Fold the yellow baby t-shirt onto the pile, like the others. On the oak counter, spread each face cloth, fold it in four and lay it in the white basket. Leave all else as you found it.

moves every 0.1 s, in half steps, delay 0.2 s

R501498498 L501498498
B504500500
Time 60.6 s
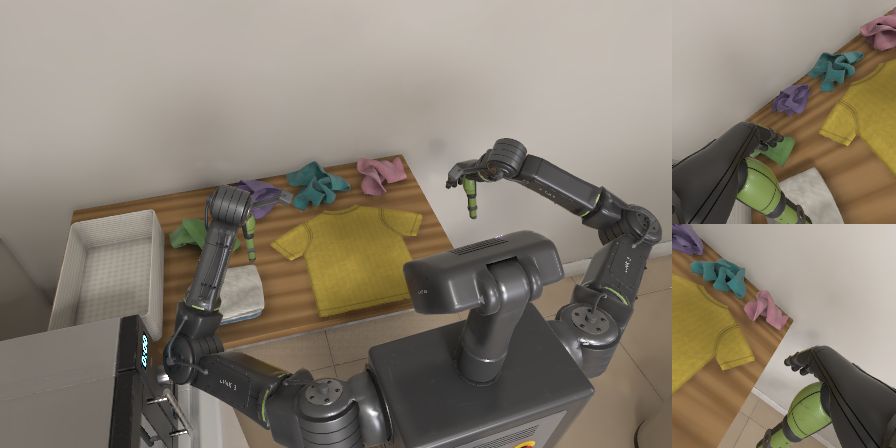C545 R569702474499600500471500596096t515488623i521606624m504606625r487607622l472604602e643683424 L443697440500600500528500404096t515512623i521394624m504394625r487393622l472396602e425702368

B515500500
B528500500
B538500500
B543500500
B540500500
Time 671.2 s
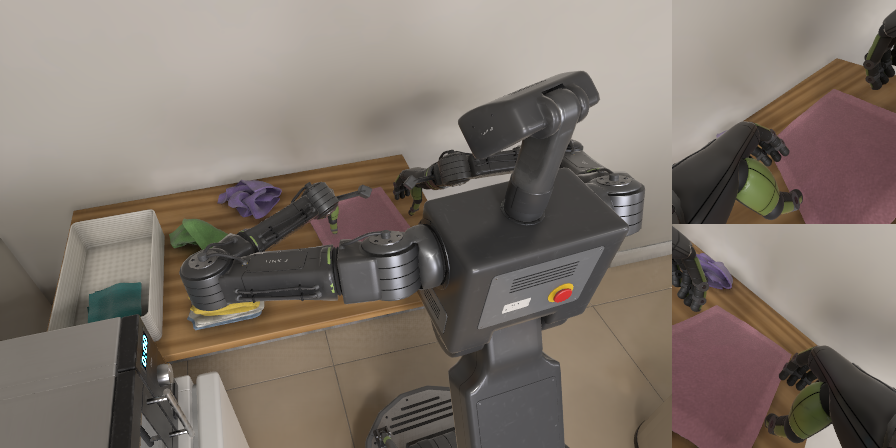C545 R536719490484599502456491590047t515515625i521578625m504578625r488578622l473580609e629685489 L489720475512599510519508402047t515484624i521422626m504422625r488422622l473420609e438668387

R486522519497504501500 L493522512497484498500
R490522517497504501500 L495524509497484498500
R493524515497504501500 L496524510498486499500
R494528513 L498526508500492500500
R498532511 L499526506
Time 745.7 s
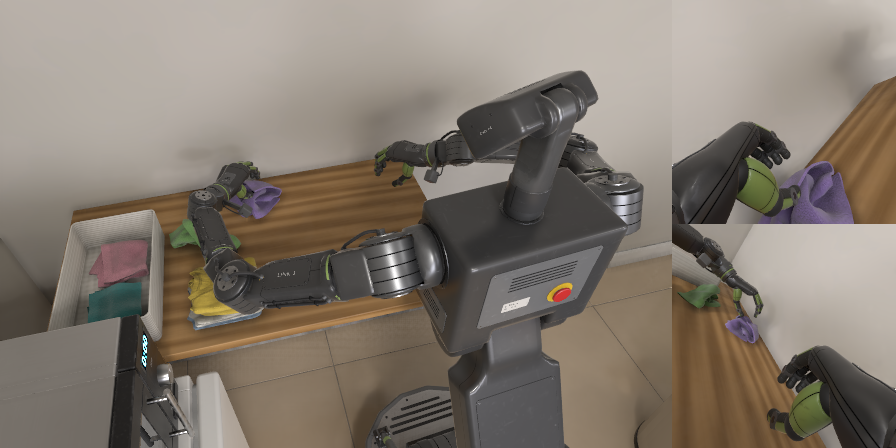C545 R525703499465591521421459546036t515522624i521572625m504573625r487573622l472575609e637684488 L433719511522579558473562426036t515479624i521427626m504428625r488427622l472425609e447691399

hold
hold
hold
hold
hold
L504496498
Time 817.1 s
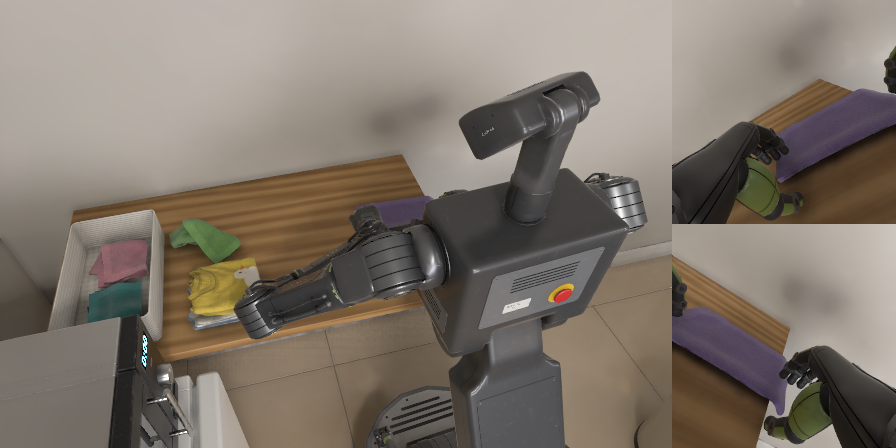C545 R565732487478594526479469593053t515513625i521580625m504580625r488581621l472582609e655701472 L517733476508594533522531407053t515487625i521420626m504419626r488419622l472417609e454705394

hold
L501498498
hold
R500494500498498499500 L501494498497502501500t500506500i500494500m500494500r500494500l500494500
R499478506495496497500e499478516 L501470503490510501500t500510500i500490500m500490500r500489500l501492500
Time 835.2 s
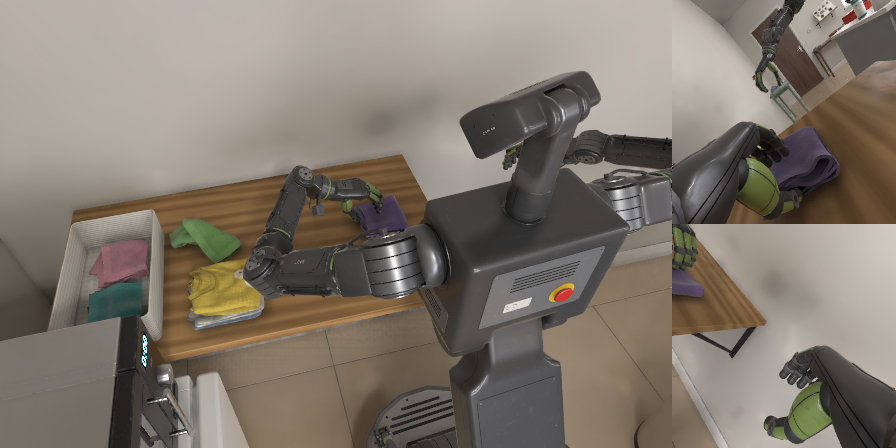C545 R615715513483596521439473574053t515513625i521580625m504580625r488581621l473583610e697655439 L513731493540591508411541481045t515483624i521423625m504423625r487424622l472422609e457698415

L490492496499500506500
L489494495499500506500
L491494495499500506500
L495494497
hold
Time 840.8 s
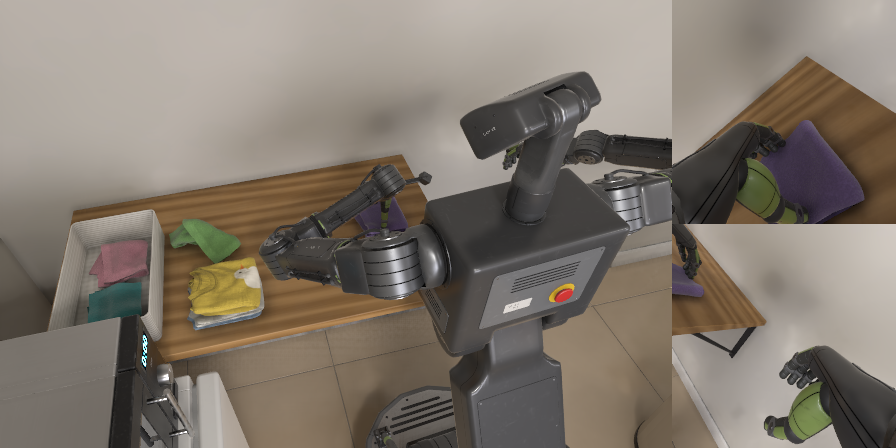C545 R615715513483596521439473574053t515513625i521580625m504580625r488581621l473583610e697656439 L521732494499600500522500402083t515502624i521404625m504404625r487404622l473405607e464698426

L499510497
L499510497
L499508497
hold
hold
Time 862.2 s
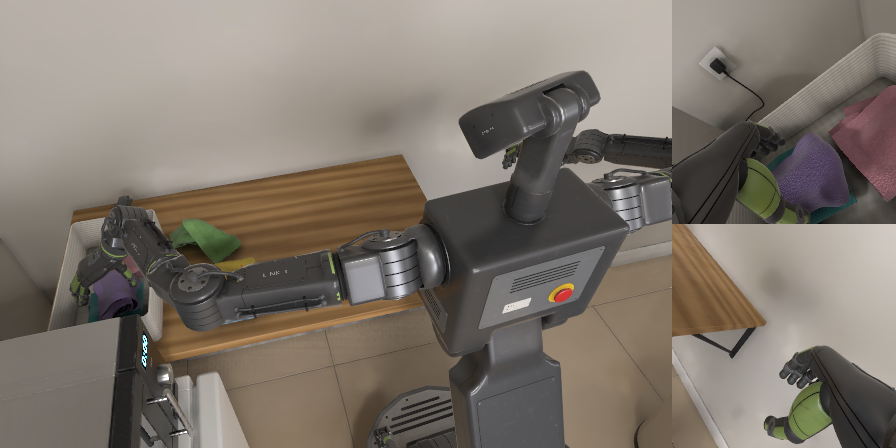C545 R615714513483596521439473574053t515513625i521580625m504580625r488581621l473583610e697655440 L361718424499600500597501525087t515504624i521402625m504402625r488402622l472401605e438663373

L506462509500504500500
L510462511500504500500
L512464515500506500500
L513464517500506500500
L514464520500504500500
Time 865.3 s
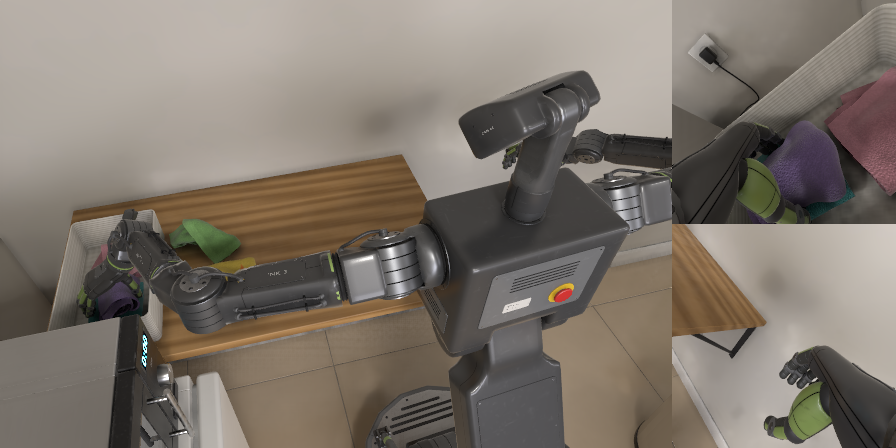C545 R615714513483596521439473574053t515513625i521580625m504580625r488581621l473583610e697655440 L362728423500600500597500526089t515505624i521401625m504401625r488401622l472403606e438665373

Lt500494500i500504500m500505500r500505500l500506501
Lt500494500i500504500m500505500r500505500l499504500
Lt500494500i500504500m500505500r500505500l499502500
Lt500495500i500504500m500505500r500505500
Lt500495500i500504500m500505500r500505500l499497498
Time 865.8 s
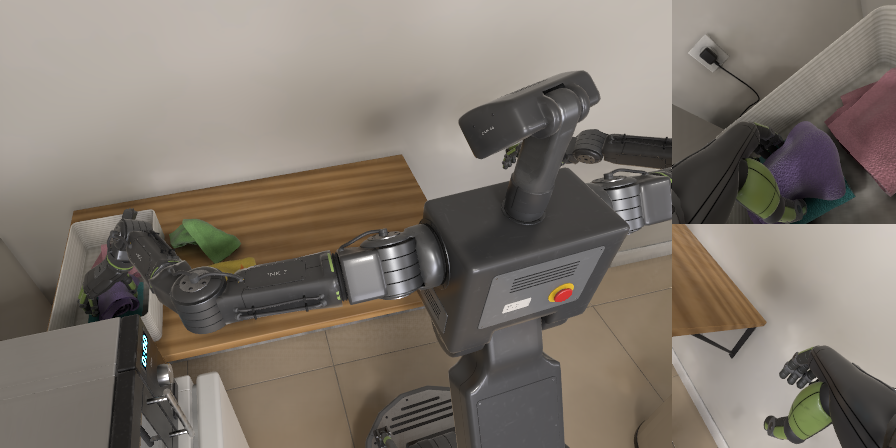C545 R615714513483596521439473574053t515513625i521580625m504580625r488581621l473583610e697655440 L362728423500600500597500526070t515495624i521409626m504410625r488410622l473416611e438665373

Lt500495500i500504500m500505500r500505500l499497498
Lt500495500i500504500m500505500r500505500l499492498
Lt500496500i500505500m500505500r500505500
Lt500496500i500505500m500505500r500505500
Lt500496500i500505500m500505500r499505500
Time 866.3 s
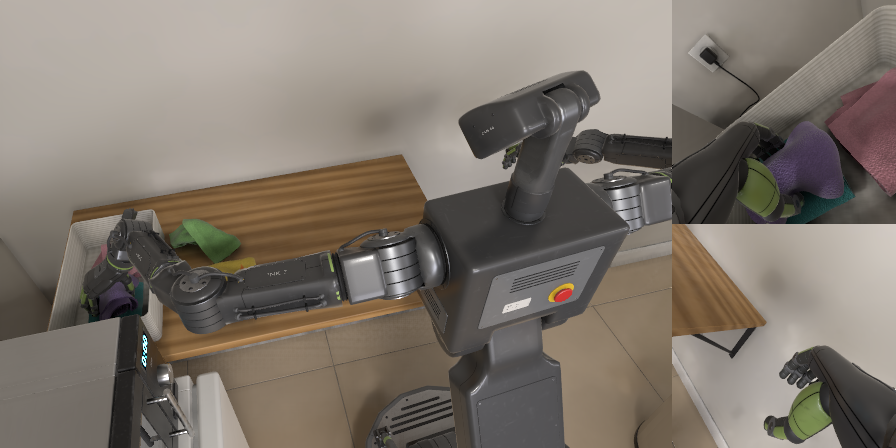C545 R615714513483596521439473574053t515513625i521580625m504580625r488581621l473583610e697655440 L362728422500600500597500526056t515487624i521415625m504418625r488418622l473414610e438665373

Lt500496500i500505500m500505500r499505500
Lt500496500i500505500m500505500r500505500
Li500505500m500505500r500505500
Lt500497500i500505500m500505500r500505500
Lt500502500i500506500m500505500r500505500
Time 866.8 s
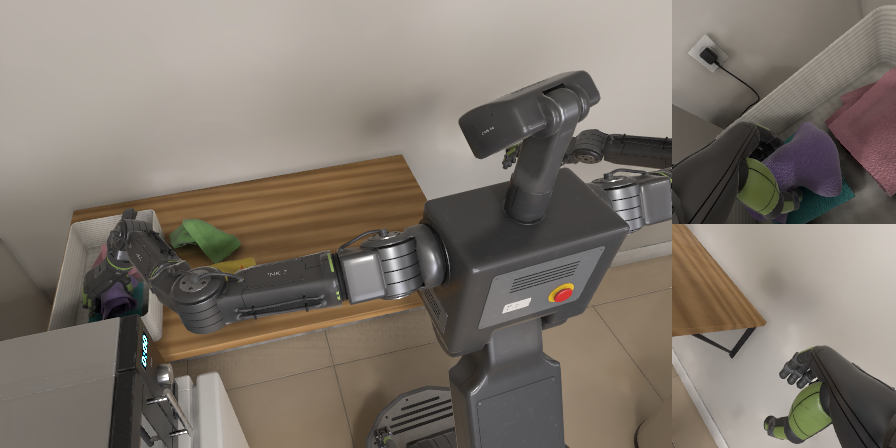C545 R615714513483596521439473574053t515513625i521580625m504580625r488581621l473583610e697655440 L362728422500600500597500526044t515483624i521423626m504425625r487426622l472409609e438665373

Li500506500m500505500r500505500
Li500506500m500506500r500505500
Li500506500m500506500r500505500
Li500506500m500506500r500505500
Li500507500m500506500r500505500
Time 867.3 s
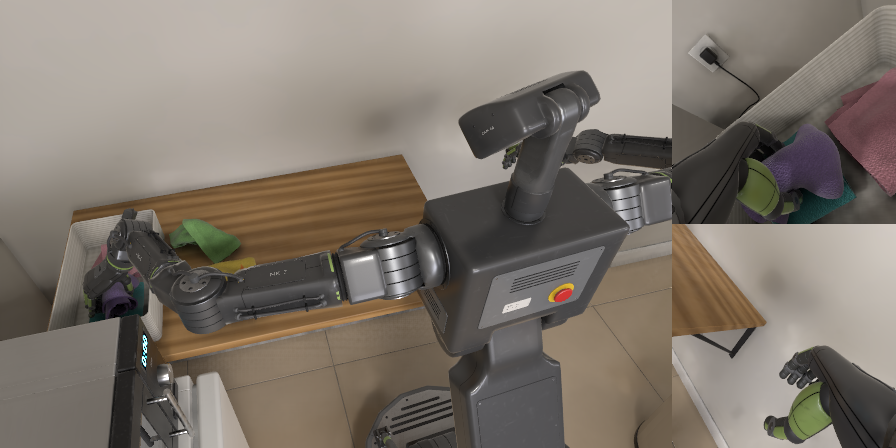C545 R615714513483596521439473574053t515513625i521580625m504580625r488581621l473583610e697655440 L362728422500600500597500526038t515485624i521431626m504433626r487433622l472409609e438665373

Li500507500m500506500r500505500
Li500507499m500506499r500505500
Li500508499m500506499r500505500
Li500507499m500506499r500506500
Li500506500m500505500r500506500
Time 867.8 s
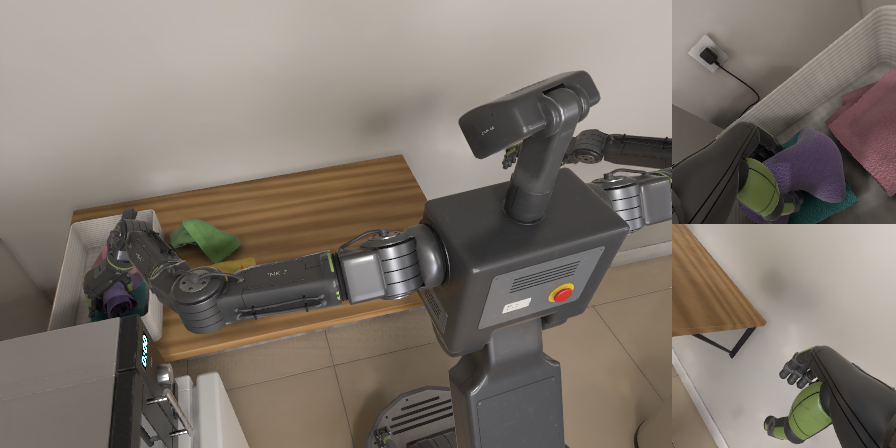C545 R615714513483596521439473574053t515513625i521580625m504580625r488581621l473583610e697655440 L362728422500600500597500526030t515486624i521440626m504442625r487441622l472410609e438665373

Li500506500m500505500r500506500
Li500507499m500505500r500506500
Li500508498m500506499r500506499
Lt500493500i500504499m500501499
Lt500486499i500506498m500502499
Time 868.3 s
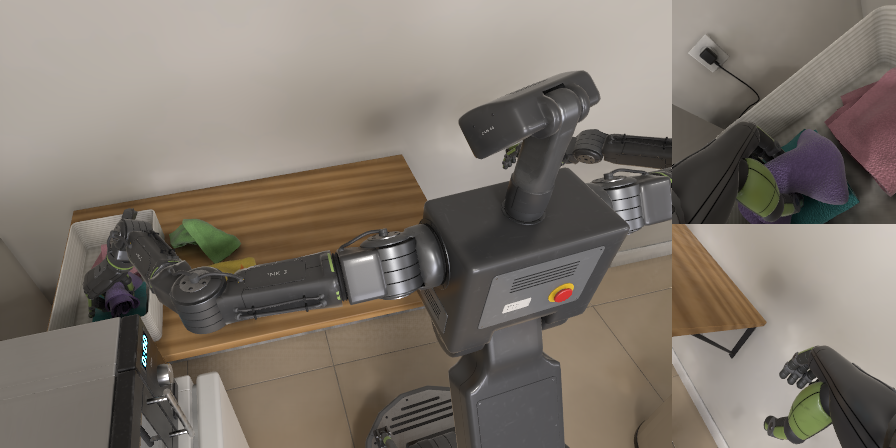C545 R615714513483596521439473574053t515513625i521580625m504580625r488581621l473583610e697655440 L362728422500600500597500526025t515488624i521447626m504449626r487449622l472410609e438665373

Lt501481498i499508497m501503498
Lt501480497i499510496m501505498l501501500
Lt501481497i499511496m501505498
L503496499m500505498
L503494499m500505498l500501500
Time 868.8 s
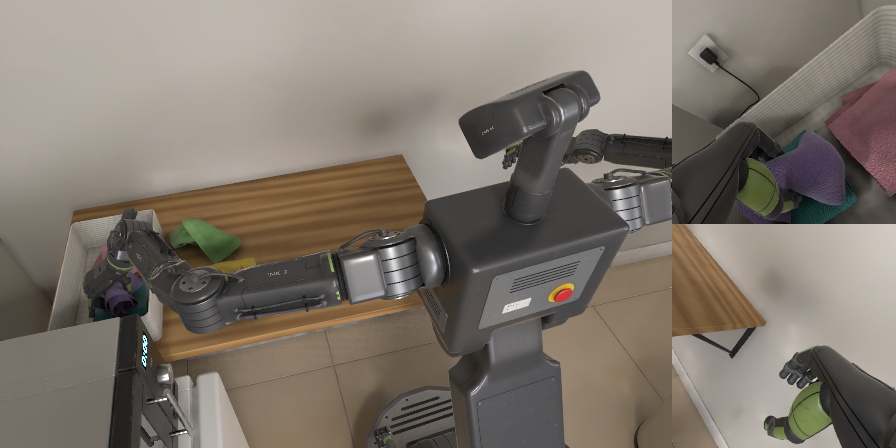C545 R615714513483596521439473574053t515513625i521580625m504580625r488581621l473583610e697655440 L362728422500600500597500525018t515483624i521449625m504450625r487452622l472411609e438665373

Lt501482497
Li498510496m500506498l500502500
hold
Lt501481497l500501500
Ll500501500
hold
Li499511496l500501500
Ll500501500
Lt502480496m501506497l500501500
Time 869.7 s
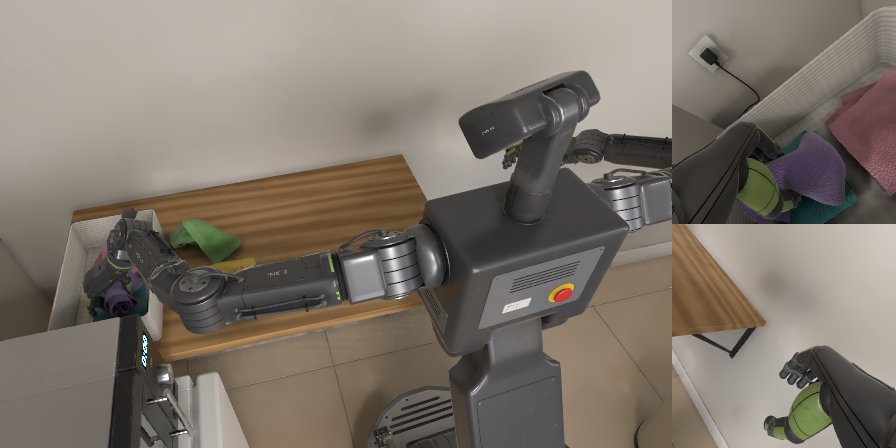C545 R615714513483596521439473574053t515513625i521580625m504580625r488581621l473583610e697655440 L362727423500600500597500525017t514483625i521450625m503452626r487452622l473414609e438665373

Ll500501500
Ll500501500
Ll500501500
Ll500501500
Ll500501500
hold
Ll500501500
hold
Ll500501500
hold
Ll500501500
hold
Ll500501500
hold
Ll500501500
hold
Ll500501500
Ll500501500
Ll500501500
Ll500501500
Ll500501500
Ll500501500
Ll500501500
Ll500501500
L501492498l500501500
L499486497l500501500
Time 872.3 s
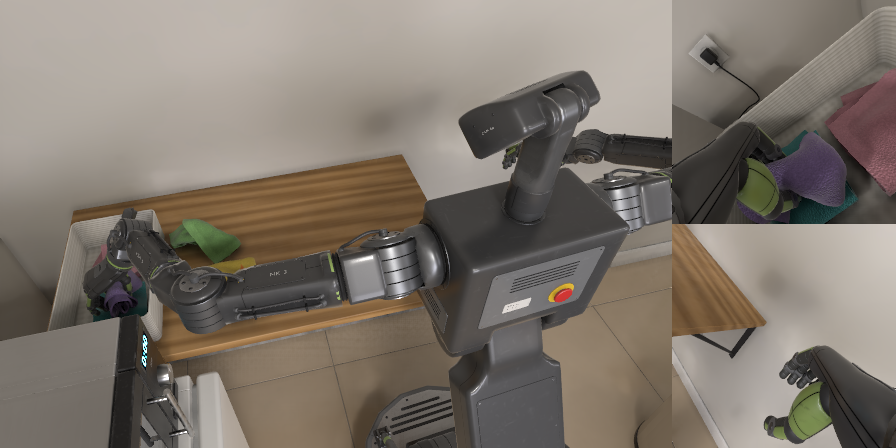C545 R615714513483596521439473574053t515513625i521580625m504580625r488581621l473583610e697655440 L362727423500600500597500525016t514483624i523452625m503452626r487452622l472422609e438665373

L498480496l500501500
L498478496l500501500
L498478496
L499478497l501501500
L499478497l501501500
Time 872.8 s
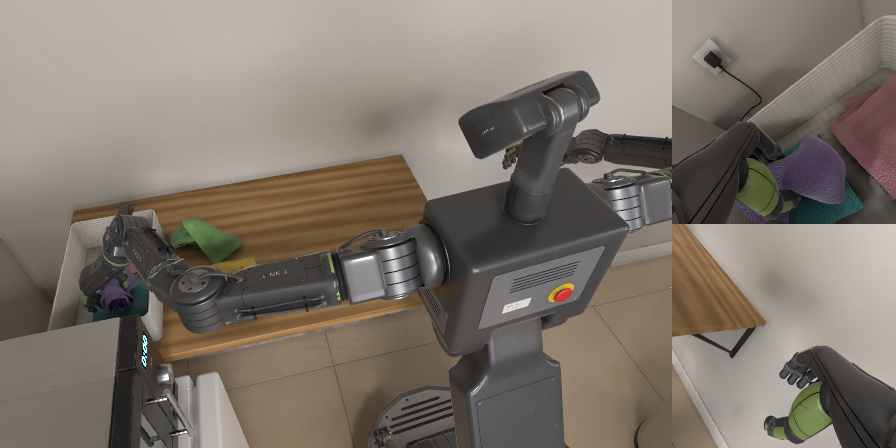C545 R615714513483596521439473574053t515513625i521580625m504580625r488581621l473583610e697655440 L361724422500600500597500526016t514483624i523452625m503452626r487452622l472423609e438664373

L498478496
L499482497l500501500
hold
hold
Ll500501500
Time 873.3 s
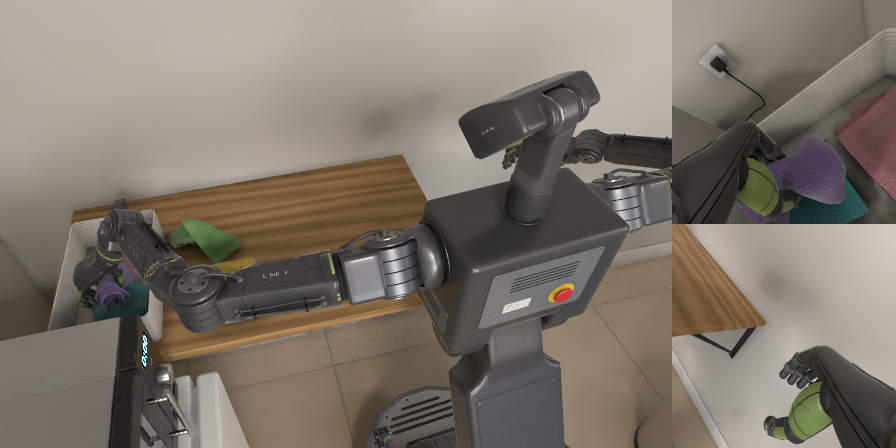C545 R615714513483596521439473574053t515513625i521580625m504580625r488581621l473583610e697655440 L360719422500600500597500526016t514483624i523452625m503452626r487452622l473424609e438663372

hold
Lt501483498i498503498m500500499r500497501l500498500
Lt501500502i500481504m499478504r498480505l500491500
L501498498t501517501i500456502m500455502r497459503l500479497
Lt501524500i500453499m501455500r499455499l500478495
Lt500526497i498464495m502471497r501470497l499485495
L503496499t500514497i498484496m501485496r502488498l501493497
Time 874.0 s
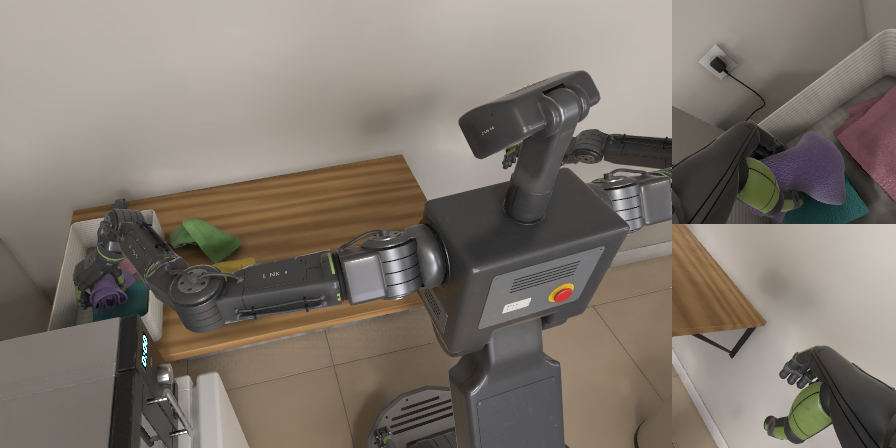C545 R615714513483596521439473574053t515513625i521580625m504580625r488581621l473583610e697655440 L360720422500600500597500526057t515492626i523420629m503419629r485421627l472409608e438663372

Lt500505499i499496499r502492497
Lm500496499
hold
hold
hold
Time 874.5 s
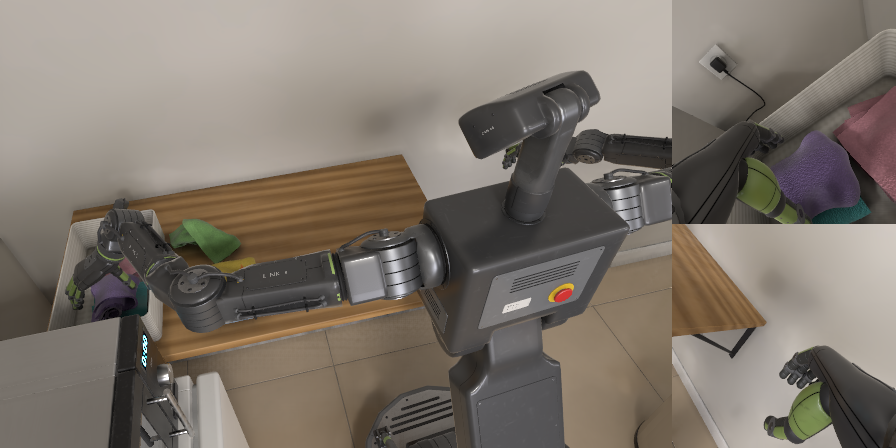C545 R615714513483596521439473574053t515513625i521580625m504580625r488581621l473583610e697655440 L360720422500600500597500526096t515510624i521397625m504396625r487397622l472398603e438663372

L503498499
hold
hold
L501498498
hold
hold
L503498499
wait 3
L501498498
hold
L504498498
L504498498
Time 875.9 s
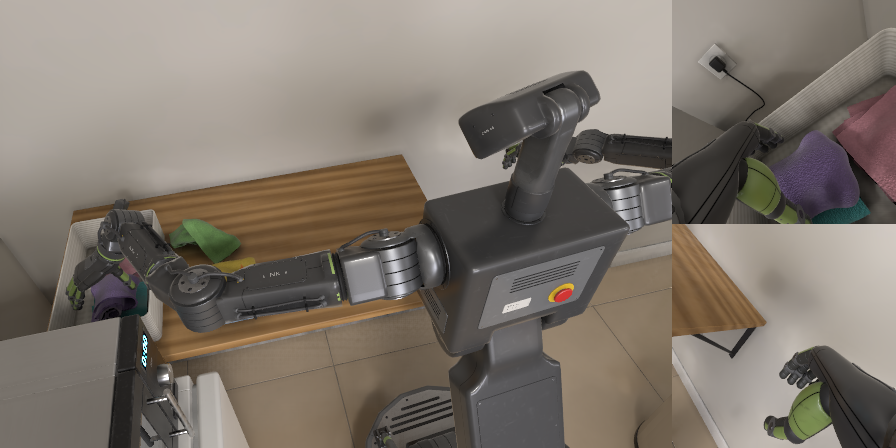C545 R615714513483596521439473574053t515513625i521580625m504580625r488581621l473583610e697655440 L360720422500600500597500525096t515510624i521396625m504396625r487396621l472398603e438663373

hold
hold
L503498499
hold
hold
L501498498
hold
L503498499
L503498499
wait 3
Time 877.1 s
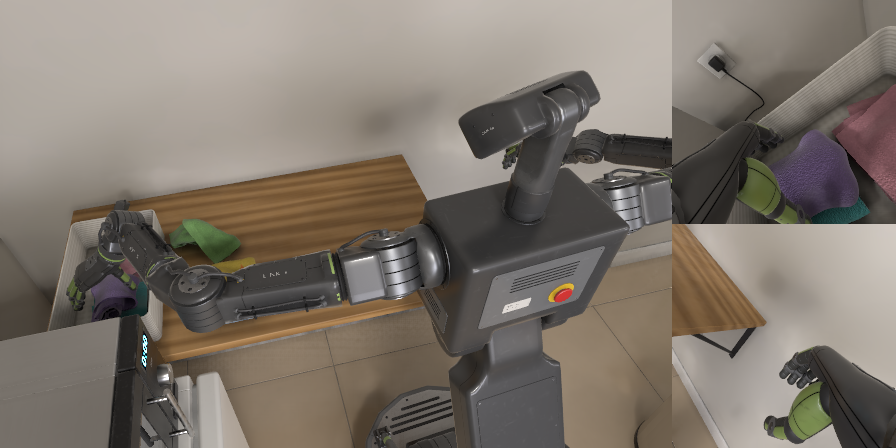C545 R615714513483596521439473574053t515513625i521580625m504580625r488581621l473583610e697655440 L360721422500600500597500526096t515510624i521396625m504396625r487396621l472398603e438663373

L501498498
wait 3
L504506500
L505516503
L505520503
L505518503
L504518505
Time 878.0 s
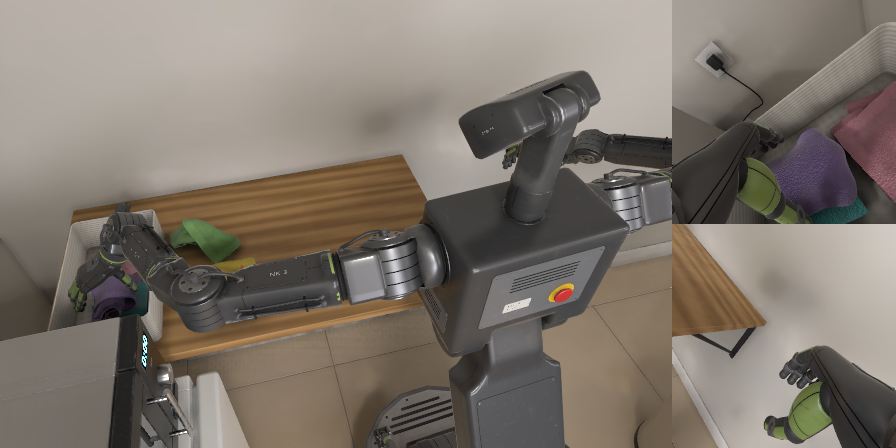C545 R615714513483596521439473574053t515513625i521580625m504580625r488581621l473583610e697655440 L360723422500600500597500525096t515510624i521396625m504396625r487396621l472398603e438664373

L505516503
L504508500
L503500499
hold
hold
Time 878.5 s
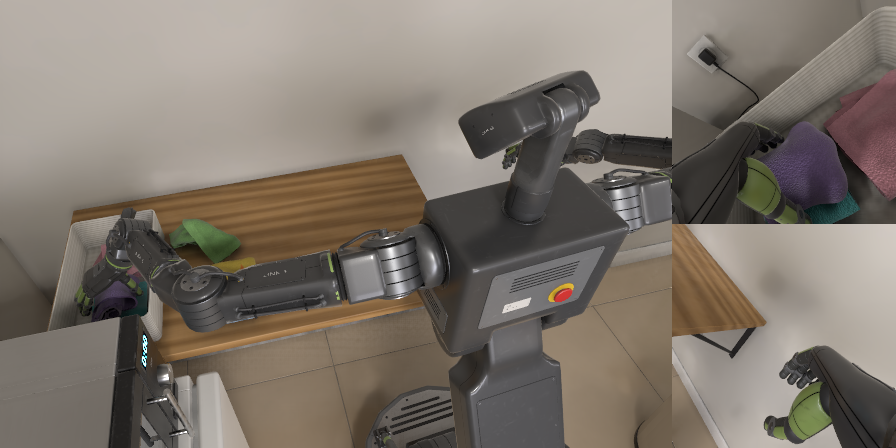C545 R615714513483596521439473574053t515513625i521580625m504580625r488581621l473583610e697655440 L361728423500600500597500526096t515510624i521396625m504396625r487396621l472398603e438666374

Lt500493501i500506501m500505500r500506500l500504502
hold
L501494498t500494500i500505500m500505500r500506500
Lt500496500i500503500m500505500r500506500
Lt500496500i500503500m500505500r500506500
Lt500495500i500504500m500505500r500506500l500497499
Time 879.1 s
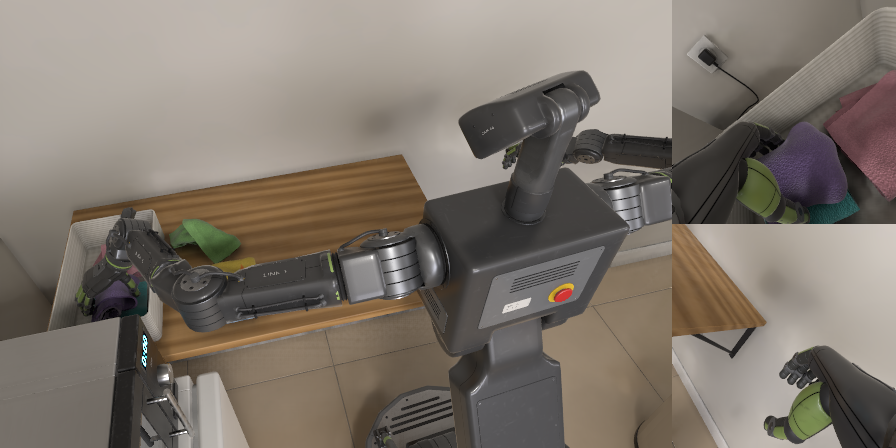C545 R615714513483596521439473574053t515513625i521580625m504580625r488581621l473583610e697655440 L361728423500600500597500525085t515502624i521403626m504402625r488403621l472402605e438666374

L503498499m500505500r500506500
Lt500496500i500503500m500505500r500506500
Lt500496500i500503500m500505500r500506500
Lt500496500i500503500m500505500r500506500
Lt500496500i500503500m500505500r500505500
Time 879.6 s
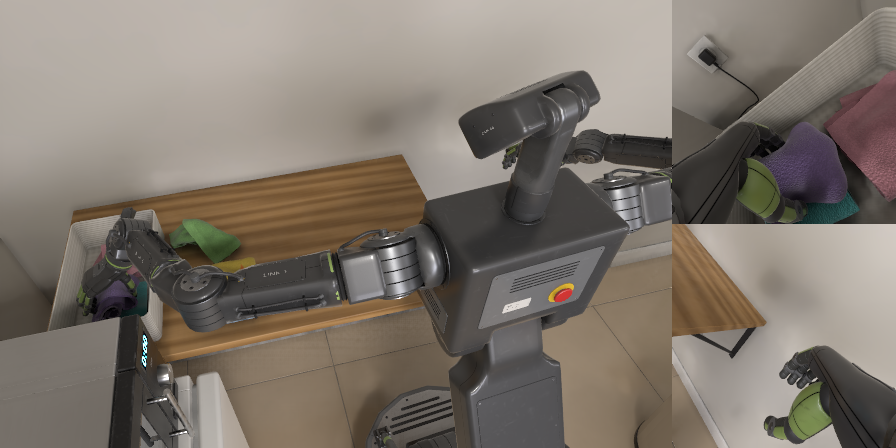C545 R615714513483596521439473574053t515513625i521580625m504580625r488581621l473583610e697655440 L361728423500600500597500526072t515496624i521408626m504410625r488413621l472400605e438666374

Lt500496500i500503500m500505500r500505500
Lt500496500i500503500m500505500r500505500
Lt500496500i500503500m500505500r500505500
Lt500496500i500503500m500505500r500505500
Lt500496500i500504500m500505500r500505500
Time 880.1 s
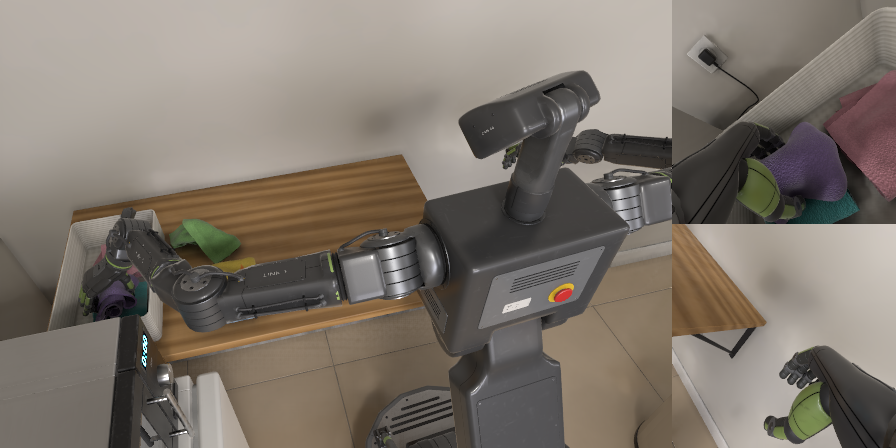C545 R615714513483596521439473574053t515513625i521580625m504580625r488581621l473583610e697655440 L361728423500600500597500526060t515491624i521413626m504418625r488421621l472400605e438666374

Lt500496500m500505500r500505500
Lt500496500i500504500m500505500r500505500
Li500504500m500505500r500504500
Lt500496500i500504500m500505500r500504500
Li500505500m500505500r500504500
